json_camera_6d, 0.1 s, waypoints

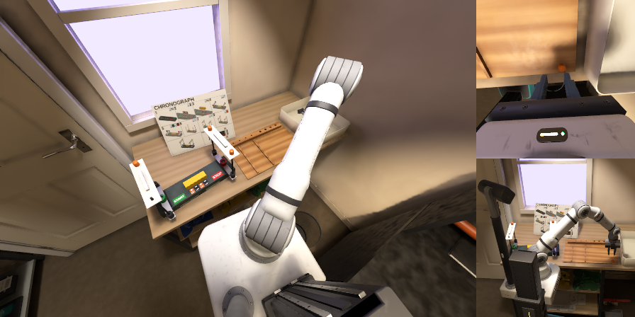R 373 -107 922, 0 59 81, 86 -41 29, 33. Base. Head -23 54. Camera 776, 0 -59 -81
{"arm": {"position": [0.373, -0.107, 0.922], "rotation": [-0.503, -0.696, 0.512, 0.864, -0.408, 0.294], "gripper": 0.033}, "base": [0.000, 0.000, 0.000], "head": [-0.400, 0.939]}

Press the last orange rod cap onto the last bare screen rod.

{"arm": {"position": [0.389, -0.100, 0.948], "rotation": [-0.497, -0.701, 0.511, 0.868, -0.410, 0.281], "gripper": 0.033}, "base": [0.001, 0.000, 0.000], "head": [-0.392, 0.938]}
